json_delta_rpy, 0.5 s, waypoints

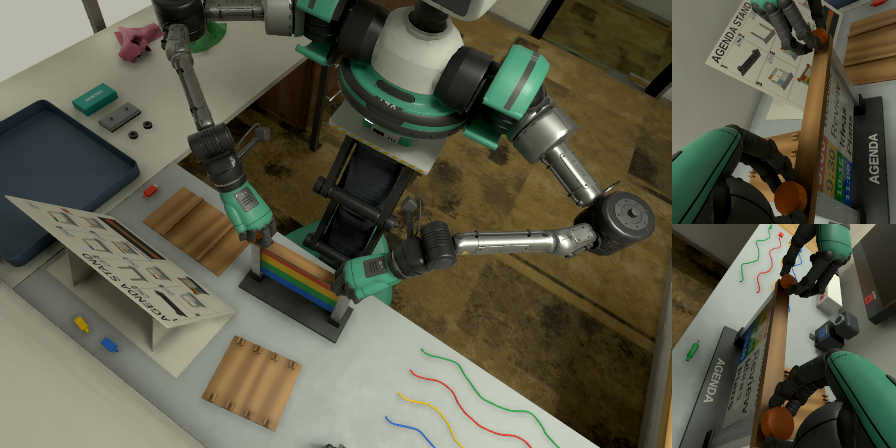R 427 -110 229, 0 -1 -100, 27 96 -1, 22, tips 14 28 125, 25 64 126, 6 66 125, -10 42 56, -22 42 51. L 424 123 228, 0 1 -100, -59 81 1, 22, tips 16 -29 124, 24 -66 125, 6 -66 125, -10 -42 56, -22 -42 51. Base. Camera 786 142 990, -52 -13 -84, -48 87 16

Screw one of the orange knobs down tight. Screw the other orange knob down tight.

{"right": {"position": {"x": 0.3, "y": 1.0, "z": 0.1}, "rotation": {"roll": 0.3, "pitch": -0.1, "yaw": -51.7}, "grip": 0.07, "thumb": {"thumb_x": 2.9, "thumb_y": 17.8, "thumb_z": -5.0}, "index": {"index_x": -2.1, "index_y": -10.4, "index_z": -3.2}, "middle": {"middle_x": -0.4, "middle_y": -7.1, "middle_z": -3.2}, "ring": {"ring_x": -0.1, "ring_y": 0.4, "ring_z": -0.6}, "little": {"little_x": 0.4, "little_y": 0.0, "little_z": -0.2}}, "left": {"position": {"x": 1.0, "y": -1.8, "z": 0.0}, "rotation": {"roll": -0.3, "pitch": 0.1, "yaw": -51.6}, "grip": 0.07, "thumb": {"thumb_x": 0.4, "thumb_y": -15.5, "thumb_z": -4.3}, "index": {"index_x": -1.5, "index_y": 7.5, "index_z": -2.0}, "middle": {"middle_x": 0.0, "middle_y": 6.7, "middle_z": -2.2}, "ring": {"ring_x": -0.1, "ring_y": 0.1, "ring_z": 0.0}, "little": {"little_x": 0.3, "little_y": 0.0, "little_z": 0.0}}, "base": {"forward": -0.1, "left": 0.0, "turn_left": 0.0}}
